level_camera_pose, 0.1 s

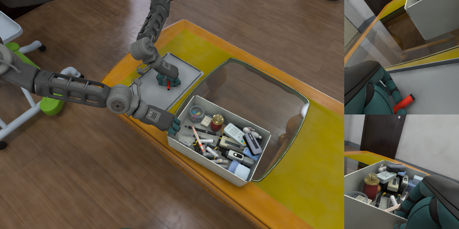R 15 752 410, 40 90 15, 81 -28 -51, 4, tips 15 40 124, 21 59 125, 4 58 125, -13 58 122. L -2 836 650, 0 100 0, -100 0 9, 4, tips 17 -32 105, 19 -58 106, 6 -45 63, -10 -43 55. Base. Camera 1253, 1 86 52, 100 -2 0
R504688353540590515581472449004t500500500i500500500m500500500r500500500 L500709413500600500400500509004t500500500i500500500m500500500r500500500 B500500500

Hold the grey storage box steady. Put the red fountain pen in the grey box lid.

R504688353540590515581472448045t500475501i500522501m500522500r500521500 L499708413500600500400500509026t498513501i497479501m500502507r500501505
